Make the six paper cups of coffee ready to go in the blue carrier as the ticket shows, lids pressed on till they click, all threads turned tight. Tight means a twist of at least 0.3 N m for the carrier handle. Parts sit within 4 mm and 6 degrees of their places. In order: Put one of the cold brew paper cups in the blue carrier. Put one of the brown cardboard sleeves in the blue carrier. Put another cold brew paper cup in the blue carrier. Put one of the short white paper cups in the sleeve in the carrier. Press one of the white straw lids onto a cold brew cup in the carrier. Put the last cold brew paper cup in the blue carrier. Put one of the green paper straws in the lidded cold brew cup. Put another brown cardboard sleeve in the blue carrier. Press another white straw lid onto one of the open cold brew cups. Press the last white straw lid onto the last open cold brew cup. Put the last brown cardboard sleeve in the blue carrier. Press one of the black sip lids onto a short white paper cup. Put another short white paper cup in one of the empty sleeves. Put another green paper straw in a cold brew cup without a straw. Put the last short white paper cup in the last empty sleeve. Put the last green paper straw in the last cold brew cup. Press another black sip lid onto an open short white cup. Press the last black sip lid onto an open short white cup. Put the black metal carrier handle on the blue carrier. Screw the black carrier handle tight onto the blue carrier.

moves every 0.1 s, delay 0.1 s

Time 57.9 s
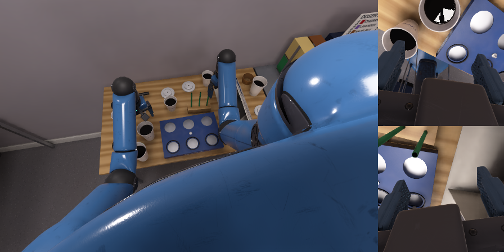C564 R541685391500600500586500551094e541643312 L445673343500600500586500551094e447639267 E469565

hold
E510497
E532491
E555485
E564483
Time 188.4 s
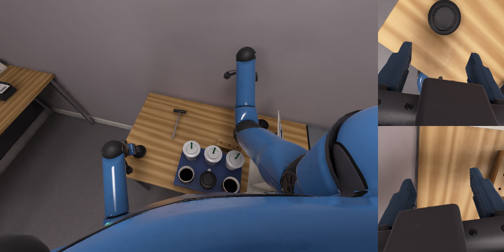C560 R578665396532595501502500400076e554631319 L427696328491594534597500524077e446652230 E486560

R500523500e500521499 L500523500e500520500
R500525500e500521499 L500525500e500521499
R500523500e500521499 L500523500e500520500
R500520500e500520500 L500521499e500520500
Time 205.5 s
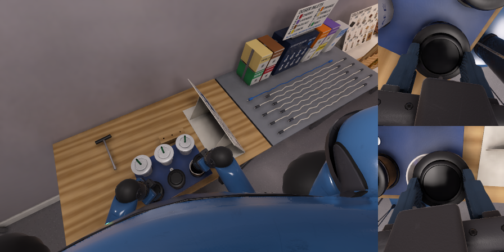C560 R515688312479595525577500564058e570645231 L461695281513598515575500433058e437642195 E486560

R494508496 L500499500
R497507498
R499508499 L500498500
R500509500 L499493500
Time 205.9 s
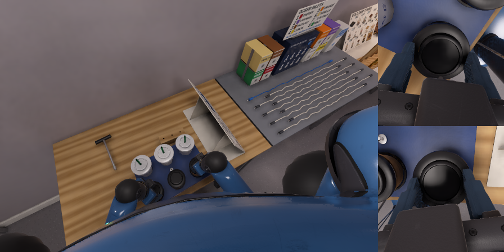C560 R511692309479595525577500564058e573645232 L461695281513598515575500433070e437642194 E486560

R500509500 L495486501500499500466
R501508500 L481485503498493501500
R501510500 L466488505497488502500
R500511500 L457493508496485503500
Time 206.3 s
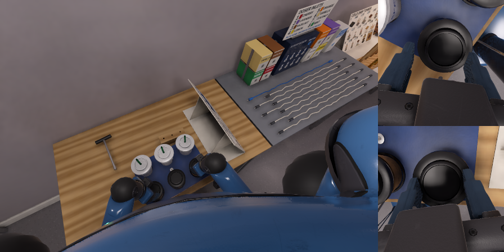C560 R512694310479594526577500564058e573645232 L458690282512598515578500437070e441643195 E486560

R500510500 L453498511496483503500
R501506500 L452503515495482503500
R501502500 L454507519494482503500
R500501500 L457510523493482503500
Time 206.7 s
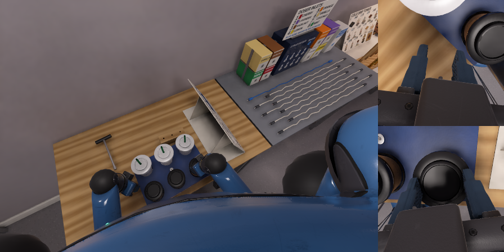C560 R511694310478594526577500564058e573644232 L438688286506599511591499458036e453647204 E486560

L459512525493482503500
R501501499 L462513526493482503500
L464514527493482502500
L465514529494482501500
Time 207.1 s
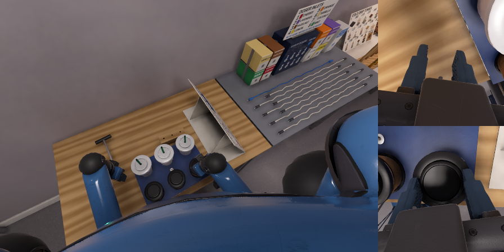C560 R512694309479594525577500564058e573644232 L420694296501600501599499484036e450652224 E486560

L466513531494483501500
L467512532495483501500
L469511533495482500500
L472511534495482499500
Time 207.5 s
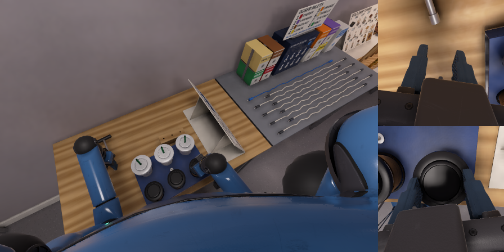C560 R512694309479594525577500564058e573644232 L405700310501600492599500511036e441652244 E486560

L473511536496482499500
L475511539496482499500
L478511539496483499500
L484509532497486499500
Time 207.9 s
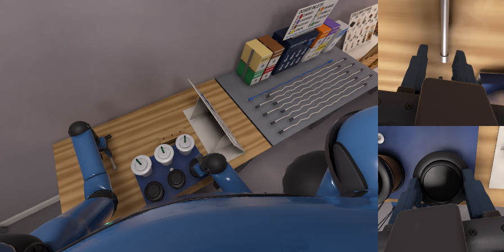C560 R512694309479594525577500564058e573644232 L393705326506599485592500538036e429645265 E486560

L489506523498490499500
L495503512
hold
hold
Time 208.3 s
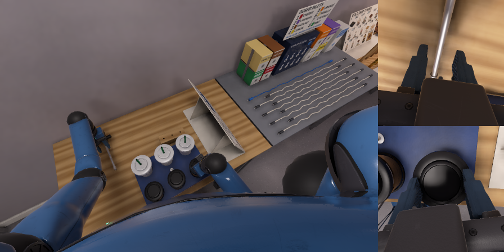C560 R512694309479594525577500564058e573644231 L388708336511598482585500552036e421637278 E486560

hold
R500500500499500499512
hold
R500499500
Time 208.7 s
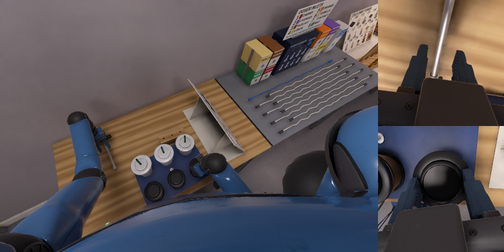C560 R512694309479595525577500564058e573644232 L388708337510598483585500552036e421637278 E486560

R500499500500500500500
hold
R500498500
R500494500
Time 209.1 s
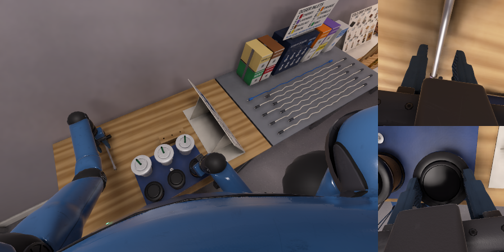C560 R512694309479595525577500564070e573645232 L388708337510598483585500552036e421637278 E486560

R500491500 L499500500
R500490500
R500491500 L500500500
R500494500
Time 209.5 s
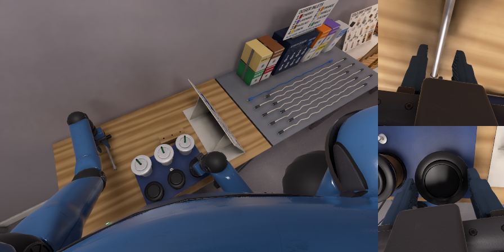C560 R512691309479595525577500564070e573645232 L387708337510598483585500552036e421637278 E486560

hold
hold
hold
L500509500500499500500
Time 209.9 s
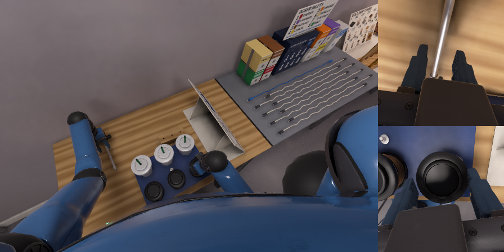C560 R512689309479595525577500564070e573645233 L387708337510598483585500552036e421637278 E486560

L500518500
L500522500
L500521500
L500516500
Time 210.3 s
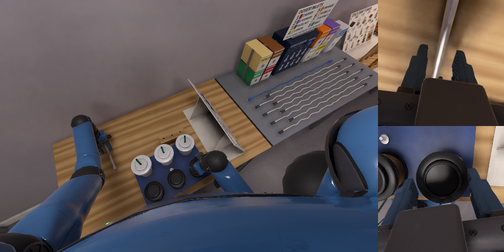C560 R512689309479595525577500564070e573645233 L388716337511598483585500553036e420636280 E486560

L500510500500499500464
L500505500
L500502500
hold
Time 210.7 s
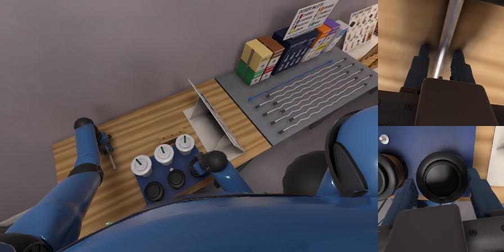C560 R512689309479595525577500564070e573645232 L388720336511598483584500553025e419635282 E486560

hold
hold
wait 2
L500499500
L500493500
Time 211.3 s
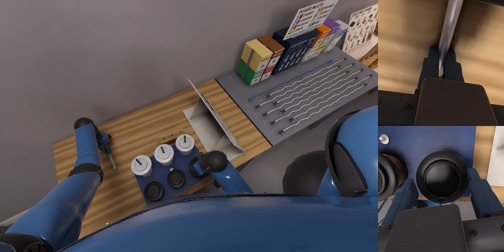C560 R512689309479595525577500564070e573645232 L388720337511598483585500553011e419635282 E486560

L500486500
L500483500
L500484500
L501491499
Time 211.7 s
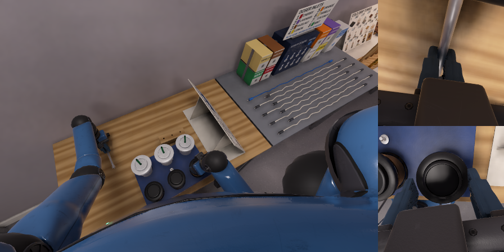C560 R512689309479595525577500564070e573645232 L387714337511598483585500553011e420636280 E486560

hold
hold
L499499501
hold
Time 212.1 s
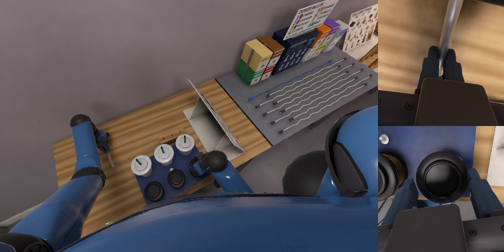C560 R512689309479595525577500564070e573645232 L388713336511598483585500553011e420637279 E486560

R500495500e500495500 L500494500e500495500
R500487500e500487500 L500486500e501487499
R500479499e500481500 L500479500e501482499
R500475499e500480500 L500475499e501481498
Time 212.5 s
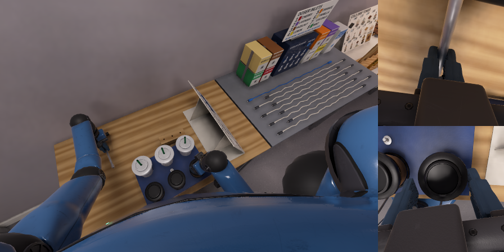C560 R512689309479595525577500564070e573646232 L388713337511598483585500553011e420638279 E486560

R500475500e499480500 L501475499e501481498
R500479500e499480500 L500478500e500480500
R500482500e500480499 L500481500e500479501
R500488500e501480499 L500487500e499479502
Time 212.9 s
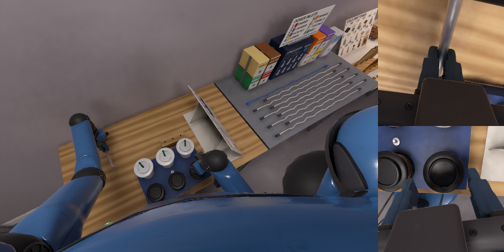C560 R512688309479595525577500564070e573646233 L388711337511598483585500553011e420638279 E486560

R500495500
hold
hold
hold
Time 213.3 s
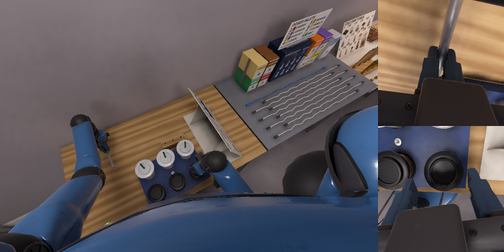C560 R512690309479595525577500564070e573645233 L388713336511598483585500553011e420636279 E486560

hold
B499499500
B493496500
B483491500
B472485499
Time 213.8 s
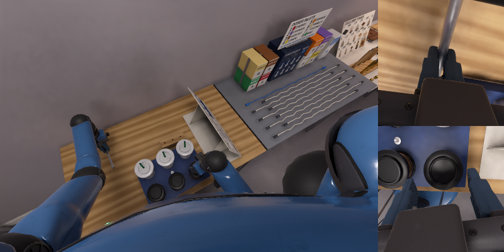C560 R512690309480595525577500564070e573645232 L388714336511598483585500553011e421636279 E486560

B464481499
B457477500
B453475500
B453474499
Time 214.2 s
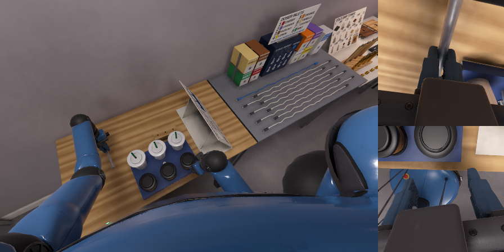C560 R512690309480595525577500564070e571645235 L388713336511598483585500553011e418636282 E486560

B455476499
B459478500
B466482500
B474486500
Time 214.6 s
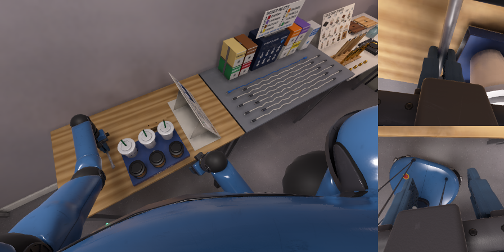C560 R511689310479595525577500564070e571645235 L387713337511598483585500553011e418637281 E486560

B484491500
hold
hold
hold
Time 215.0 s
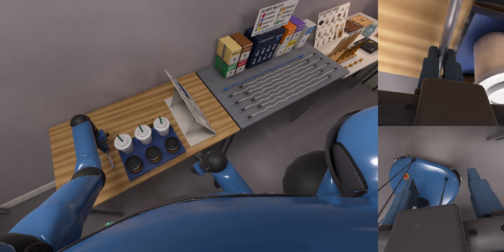C560 R511689310479594525577500564070e572645234 L387713337510598483585500553011e419637281 E486560

hold
hold
hold
hold
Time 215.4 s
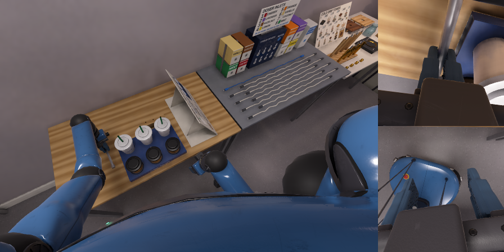C560 R512690309480595525577500564070e573645232 L388713336511598483585500553011e421636279 E486560

hold
hold
R499499503500499500476
R499493509500496500500
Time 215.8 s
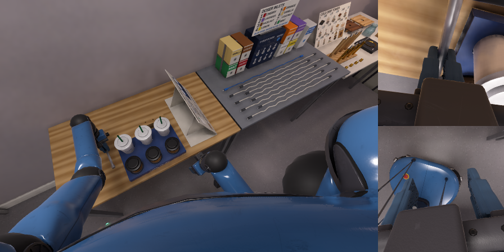C560 R511689309479595525577500564070e573645233 L388713336511598483585500553011e420637279 E486560

R500485517501493501500 L501498499
R498478528502488502500 L503493499504500502500
R494473537502484502500 L506487499507501505500
R488472541501482501500 L509481499511501507500
